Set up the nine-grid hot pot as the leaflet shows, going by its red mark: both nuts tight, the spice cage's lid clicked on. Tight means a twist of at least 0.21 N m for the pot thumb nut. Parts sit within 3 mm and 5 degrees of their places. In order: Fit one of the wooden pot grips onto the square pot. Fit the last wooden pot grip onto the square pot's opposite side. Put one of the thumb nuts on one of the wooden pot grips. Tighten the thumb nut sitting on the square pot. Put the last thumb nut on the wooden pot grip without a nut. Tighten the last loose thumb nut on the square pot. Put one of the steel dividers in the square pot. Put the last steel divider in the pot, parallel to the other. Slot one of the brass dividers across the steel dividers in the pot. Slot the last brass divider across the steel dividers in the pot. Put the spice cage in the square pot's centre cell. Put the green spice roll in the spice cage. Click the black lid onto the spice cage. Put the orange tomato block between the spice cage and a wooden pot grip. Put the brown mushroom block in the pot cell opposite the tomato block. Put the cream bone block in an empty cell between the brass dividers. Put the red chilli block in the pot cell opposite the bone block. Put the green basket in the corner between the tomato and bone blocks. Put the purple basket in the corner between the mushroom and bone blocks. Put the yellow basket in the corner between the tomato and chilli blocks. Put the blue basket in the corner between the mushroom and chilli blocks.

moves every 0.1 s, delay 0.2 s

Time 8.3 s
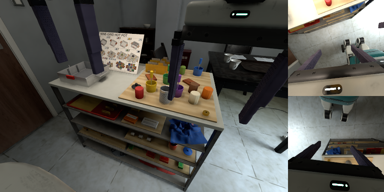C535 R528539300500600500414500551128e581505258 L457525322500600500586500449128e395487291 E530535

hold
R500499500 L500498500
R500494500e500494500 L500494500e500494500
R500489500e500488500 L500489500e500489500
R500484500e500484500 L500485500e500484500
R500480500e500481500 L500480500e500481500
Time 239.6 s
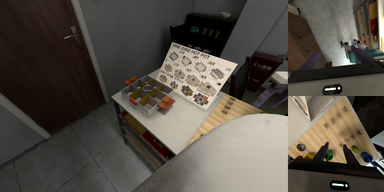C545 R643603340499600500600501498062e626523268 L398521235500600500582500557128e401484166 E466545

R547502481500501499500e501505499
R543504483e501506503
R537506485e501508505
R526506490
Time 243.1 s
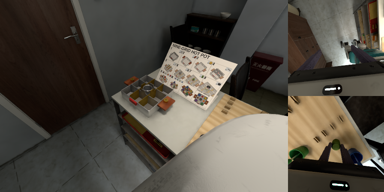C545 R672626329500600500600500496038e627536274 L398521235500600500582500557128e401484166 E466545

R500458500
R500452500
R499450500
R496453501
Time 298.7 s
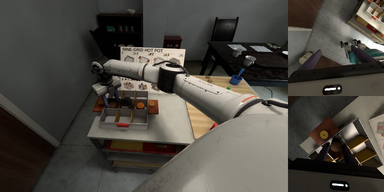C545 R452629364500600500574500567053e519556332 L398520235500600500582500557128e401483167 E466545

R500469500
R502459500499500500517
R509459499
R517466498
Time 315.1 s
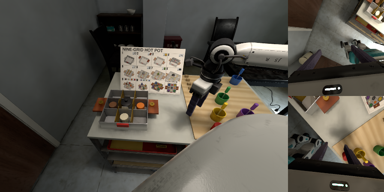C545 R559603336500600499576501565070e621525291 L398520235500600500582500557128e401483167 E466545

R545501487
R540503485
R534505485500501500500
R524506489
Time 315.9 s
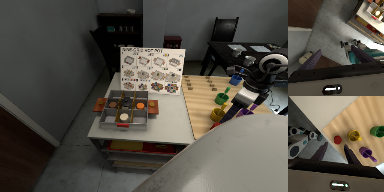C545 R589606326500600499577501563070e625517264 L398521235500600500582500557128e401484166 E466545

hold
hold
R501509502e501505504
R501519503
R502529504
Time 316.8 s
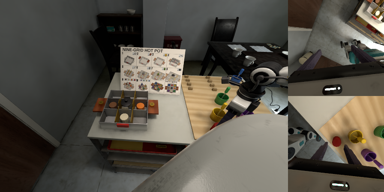C545 R589621328500600499577501563070e625520273 L398521235500600500582500557128e401484166 E466545

R500510500e500503504
R500504500
R500501500
hold
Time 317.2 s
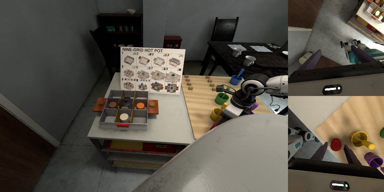C545 R590628328500600499577501563070e625522275 L398520235500600500582500557128e401484166 E466545

R500500500501500499463
hold
R500500500500500500500
hold
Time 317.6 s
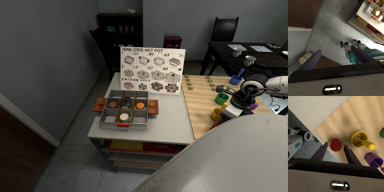C545 R590628329500600500577500563070e625521275 L398520235500600500582500557128e401483167 E466545

hold
hold
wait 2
R500493500
R500483500
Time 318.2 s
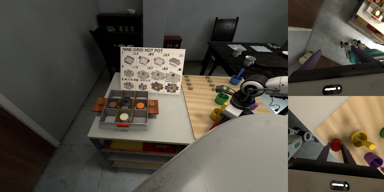C545 R590628329501600500577500563046e625521275 L398520235500600500582500557128e401483167 E466545

R500470499
R500459500
R500453500e501496480
R500451500e501499482
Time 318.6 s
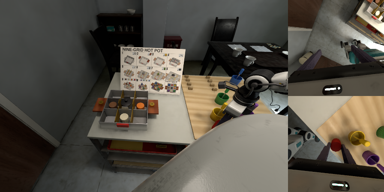C545 R590618328501600500577499563046e625518269 L398520235500600500582500557128e401483167 E466545

R498453501
R493458503
R483471508
R472485514
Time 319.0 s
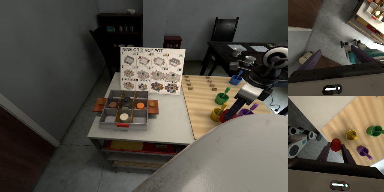C545 R589597329501600500577499563046e625517264 L398521235500600500582500557128e401484167 E466545

R463495518
R458502520
R456504521500499501500e491519551
R456504521
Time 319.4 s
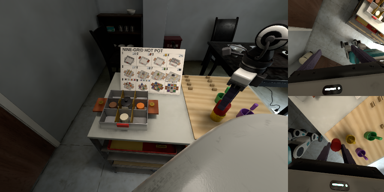C545 R576591335501600500577500563046e624520281 L398521235500600500582500557128e401483166 E466545

R456504521
R456504521
R456504521501499500500
R456504521
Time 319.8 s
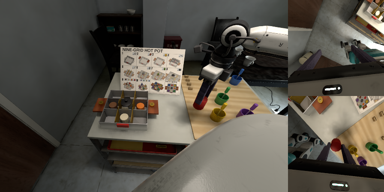C545 R558593343500600499577500564046e618528299 L398521235500600500582500557128e401484166 E466545

R456504521
R456504521
R456504521500499501500
R457504520
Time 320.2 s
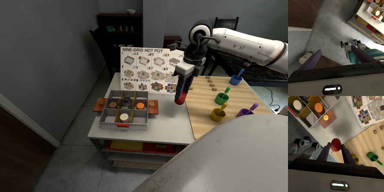C545 R536595354500600499576500565046e599543323 L398521235500600500582500557128e401484166 E466545

R457504520501499500500
R456504521
R456503521
R456504521501499501500
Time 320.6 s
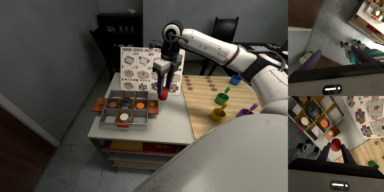C545 R519597362500600499576501565046e585549332 L398521235500600500582500557128e401484166 E466545

R456504521
R457504521
R457504521
R458505521501499501500
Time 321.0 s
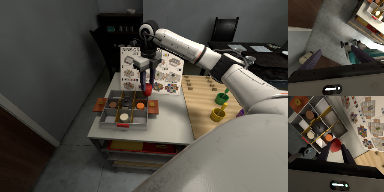C545 R497599372500600499575501566046e558551339 L398521235500600500582500557128e401484166 E466545

R461506520
R466507517502499500500
R475505513
R485504508
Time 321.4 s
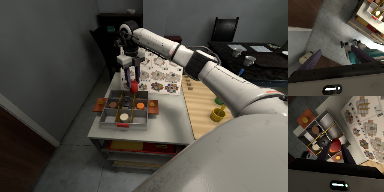C545 R479602380500600498574501567046e537548339 L398521235500600500582500557128e401484166 E466545

R494502505
R499501502
R501500501500500501500
hold
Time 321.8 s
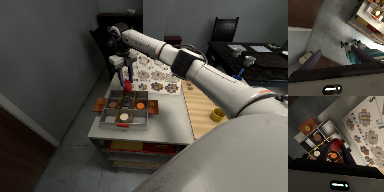C545 R473603383500600500574500567046e532547338 L398521235500600500582500557128e401484166 E466545

R500500500
hold
hold
hold
R500503500
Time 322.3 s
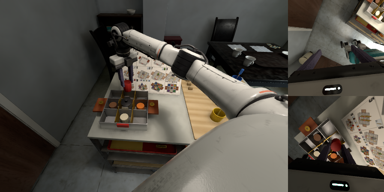C545 R473604383500600500574500567046e532547338 L398521235500600500582500557128e401484166 E466545

R500508499
R500516499
R500523500
R500528500
R500530500
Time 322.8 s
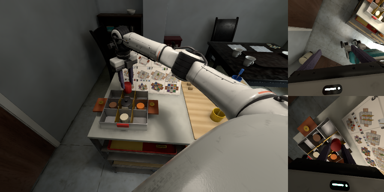C545 R473609383500600500574500567046e532550338 L398521235500600500582500557128e401484166 E466545

R500530500
R500528500
R500523500
R500517500
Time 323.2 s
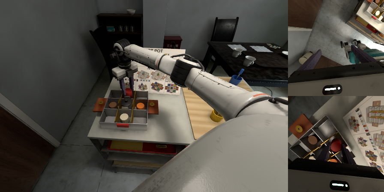C545 R473622383500600500574500567046e532556336 L398521235500600500582500557128e401484166 E466545

R500511500
R500506500
hold
R500500500
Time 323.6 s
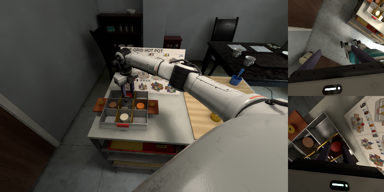C545 R473629383500600500574500567046e531558335 L398521235500600500582500557128e401484166 E466545

hold
hold
R500500500500500500515
R500500500500500500506
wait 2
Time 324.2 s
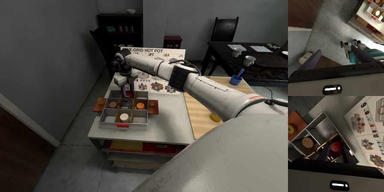C545 R473630383500600500574500567051e531558335 L398521235500600500582500557128e401484166 E466545

hold
hold
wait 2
R500493500
R500484500
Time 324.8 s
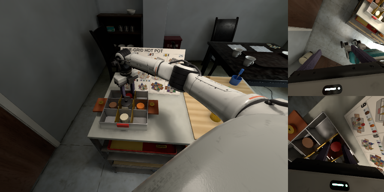C545 R473630383500600500574500567052e531558335 L398521235500600500582500557128e401484166 E466545

R500471501
R503462500500500499492
R512463499
R523470499
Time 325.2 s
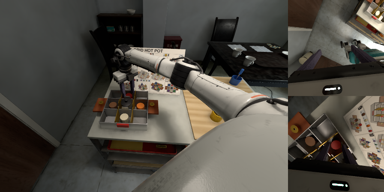C545 R473620383500600500574500567052e533553337 L398521235500600500582500557128e401484166 E466545

R535481500
R545491500
R548497499499501500500
R548497499
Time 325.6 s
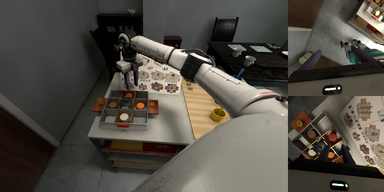C545 R485609383500600501574499567044e549551340 L398521235500600500582500557128e401484166 E466545

R548498499
R549498500
R549498499499501500500
R548498499
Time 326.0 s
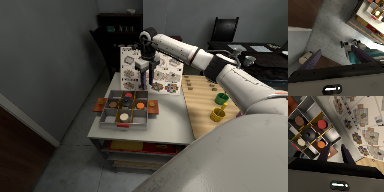C545 R507607383500600500575500567044e569551337 L398521235500600500582500557128e401484166 E466545

R548498499
R548498500
R548497500
R548497499500501500500
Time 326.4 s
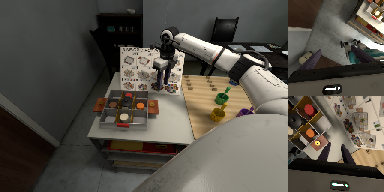C545 R529606383500600500575500566044e586548331 L398521235500600500582500557128e401484166 E466545

R548497499
R549498499
R549498500499501499500
R548498500
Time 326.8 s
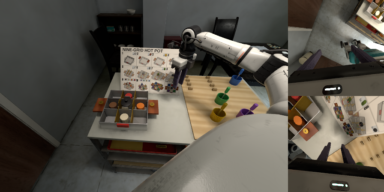C545 R551605382500600500576500565044e599544323 L398521235500600500582500557128e401484166 E466545

R548497499
R549497499
R548498499500501500500
R548498500
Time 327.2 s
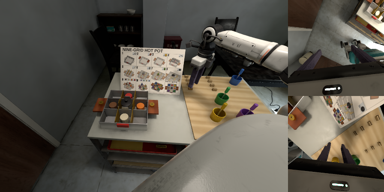C545 R572604382500600499576500565044e608538315 L398521235500600500582500557128e401484166 E466545

R549497500
R549498499
R548498499
R546498500500501499500
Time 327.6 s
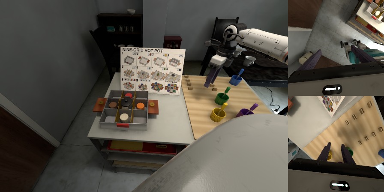C545 R594603382500600499577500564044e613534309 L398521235500600500582500557128e401484166 E466545

R543498500
R538497499
R527498499
R516499500
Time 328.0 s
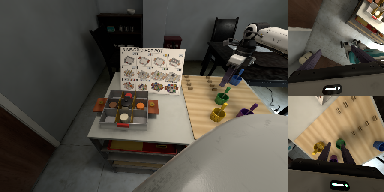C545 R614602382500600499577501563044e614532307 L398521235500600500582500557128e401484166 E466545

R507500501
hold
R500500500
hold
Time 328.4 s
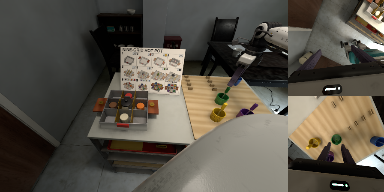C545 R620602382500600499577500563044e614533307 L398521235500600500582500557128e401484166 E466545

hold
R501510501501501500500
R502519501
R501526501
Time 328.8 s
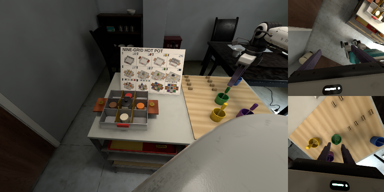C545 R621603382501600500578500563044e614533307 L398521235500600500582500557128e401484166 E466545

R500529501500500501500
R500522500
R500512500
R500505500
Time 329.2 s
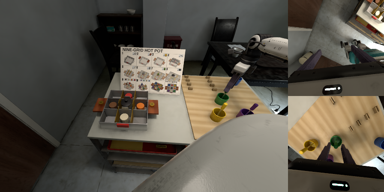C545 R621614382500600500578500563044e613534308 L398521235500600500582500557128e401484166 E466545

hold
hold
R500500500500500500463
hold
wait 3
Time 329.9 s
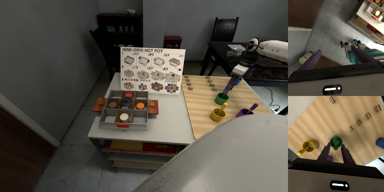C545 R621616382500600500578500563044e613534309 L398521235500600500582500557128e401484166 E466545

hold
hold
hold
R500492500
R500482500
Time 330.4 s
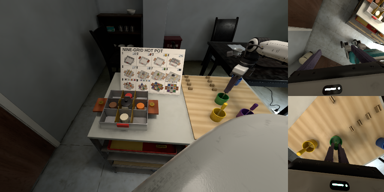C545 R621616382500600500578500563016e613534309 L398521235500600500582500557128e401484166 E466545

R500468500
R500457500
R500450500
R499450499
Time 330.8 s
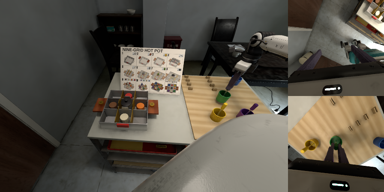C545 R621605382500600500578500563016e614532307 L398521235500600500582500557128e401484166 E466545

R496453498
R491459497
R478472494500498500500
R464486490500497500500e506497493
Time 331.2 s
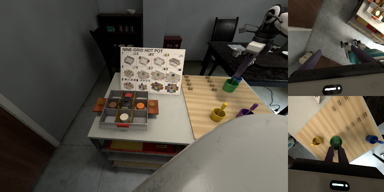C545 R620586382500600500578500563016e613532308 L398521235500600500582500557128e401484166 E466545

R456496486499497500500e506498490
R451501484499497501500e505497493
R449503484499496501500e503499495
R448503484500496501500
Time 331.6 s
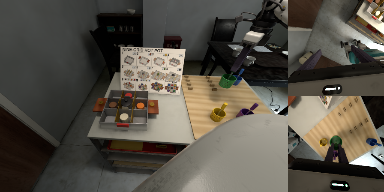C545 R604577377501600501575499566016e615531305 L398520235500600500582500557128e401483167 E466545

R448503484500496501500
R448503484499496501500
R449503485499497501500
R450504485499497501500
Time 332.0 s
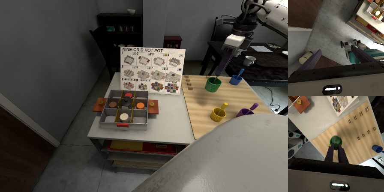C545 R584578371501600501572498570016e615531305 L398520235500600500582500557128e401483167 E466545

R451505485499496501500
R452506485499496501500
R453507486500497501500
R453507486500497501500e480510522
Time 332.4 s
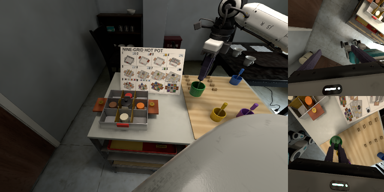C545 R559580363501600500567499574016e609536314 L398520235500600500582500557128e401483167 E466545

R453506486500497500500e478509522
R453506486500497500500e473513523
R453507485499496501500e469515523
R453508485499496501500e469510521
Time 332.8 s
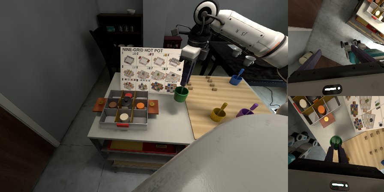C545 R538583357501600501564499577016e598541324 L398521235500600500582500557128e401483166 E466545

R453507486500497500500e469499520
R453506486500497500500e467495519
R453506485500496501500e466493517
R454507486500497501500e465493515
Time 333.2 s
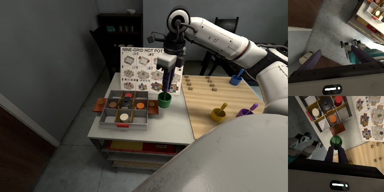C545 R517587350501600500559499580016e583543333 L398521235500600500582500557128e401484166 E466545

R458505487500497501500e467493512
R463504489500497501500e469496509
R474504492
R484503495500499501500
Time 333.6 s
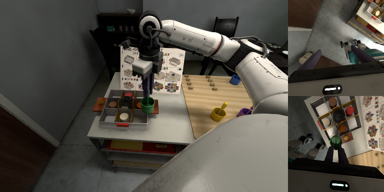C545 R497589344501600500555500583016e568540339 L398520235500600500582500557128e401483166 E466545

R493501498
hold
hold
R500500500
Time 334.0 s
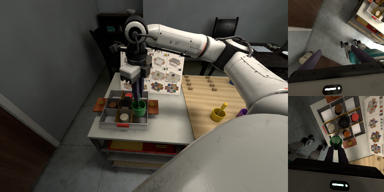C545 R491590342500600500554500584016e564541339 L398521235500600500582500557128e401484166 E466545

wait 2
R500503500
R500508500500499499500
R501517500
R501524500
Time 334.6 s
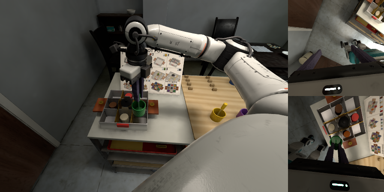C545 R491591342500600500554500584016e564541339 L398521235500600500582500557128e401484166 E466545

R500528500
R500530500
R500530500
R500528500
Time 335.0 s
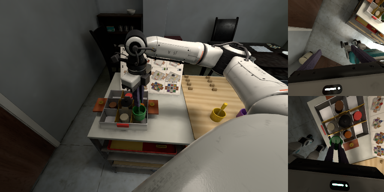C545 R491601342501600500553500585016e565545339 L398521235500600500582500557128e401484166 E466545

R500524500
R500518500
R500511500
R500506500
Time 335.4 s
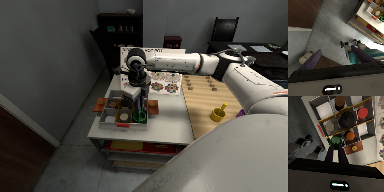C545 R491614342501600500553500585016e566551338 L398521235500600500582500557128e401484166 E466545

hold
hold
hold
R500500500500500500516
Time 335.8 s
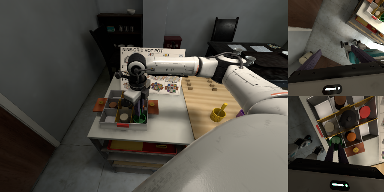C545 R491617342501600500553500585016e566551338 L398521235500600500582500557128e401484166 E466545

hold
hold
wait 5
R500493500
R501483500
